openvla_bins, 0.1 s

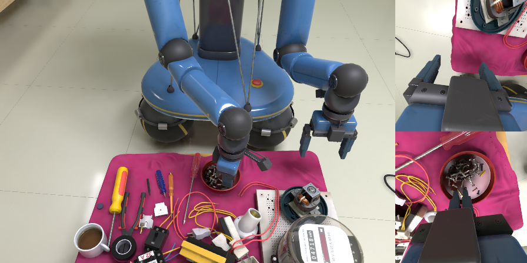R 85 136 843, 0 69 72, 35 -68 64, 10. L 337 54 818, 2 75 66, -100 -5 8, 94. Camera 732, 0 -69 -72

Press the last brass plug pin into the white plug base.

128 128 129 128 128 128 27 128 128 128 128 128 128 255
